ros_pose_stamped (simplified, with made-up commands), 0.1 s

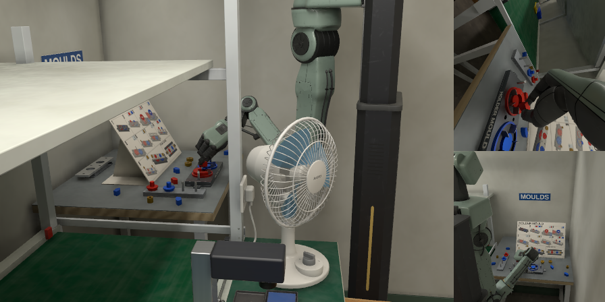R 493 -69 870, 60 -4 -80, 19 98 8, 4, tips 20 39 148, 21 70 150, 8 54 76, -13 52 68. Base. Camera -149 1437 1371, 33 -90 -27, -94 -33 -3
pose: {position: {x: 0.4932, y: -0.0694, z: 0.8700}, orientation: {x: 0.102, y: 0.943, z: 0.011, w: 0.318}}
gripper: {position: 0.0037}
thumb: {thumb_x: 0.0198, thumb_y: 0.0389, thumb_z: 0.1483}
index: {index_x: 0.0214, index_y: 0.0697, index_z: 0.1503}
middle: {middle_x: 0.0085, middle_y: 0.0538, middle_z: 0.0760}
ring: {ring_x: -0.0133, ring_y: 0.0515, ring_z: 0.0676}
base: {forward: 0.0000, left: 0.0000, turn_left: 0.000}

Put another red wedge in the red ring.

pose: {position: {x: 0.4869, y: -0.0777, z: 0.8649}, orientation: {x: 0.093, y: 0.946, z: 0.009, w: 0.310}}
gripper: {position: 0.0000}
thumb: {thumb_x: 0.0212, thumb_y: 0.0480, thumb_z: 0.1460}
index: {index_x: 0.0225, index_y: 0.0608, index_z: 0.1476}
middle: {middle_x: 0.0084, middle_y: 0.0529, middle_z: 0.0765}
ring: {ring_x: -0.0133, ring_y: 0.0512, ring_z: 0.0678}
